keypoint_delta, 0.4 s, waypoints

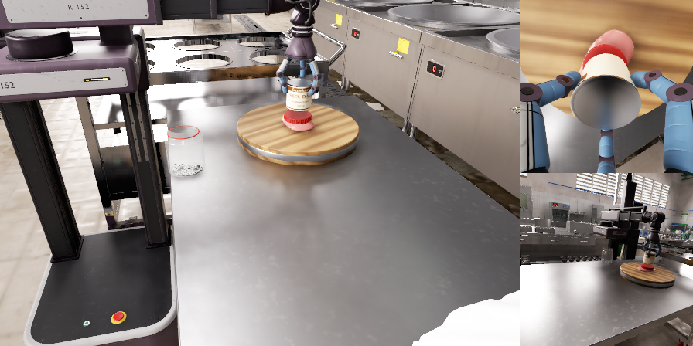R 117 367 1130, 0 100 0, 96 0 26, 67, tips 0 -41 146, 35 20 146, -37 22 146. Camera 529, 0 51 86, 100 0 0

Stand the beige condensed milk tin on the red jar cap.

R499522499515500504487499497t500516496i477490493m522488494
